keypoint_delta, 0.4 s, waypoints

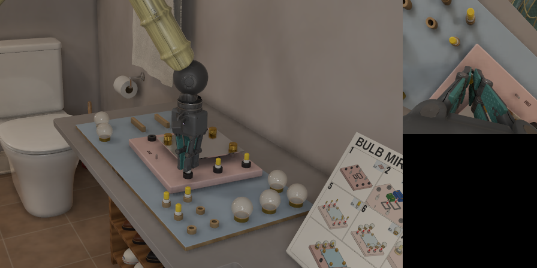R -12 572 1202, 0 100 0, -77 0 64, 7. Camera 652, 1 38 93, 100 -4 0

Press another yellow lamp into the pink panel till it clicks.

R501515500493499504505499495
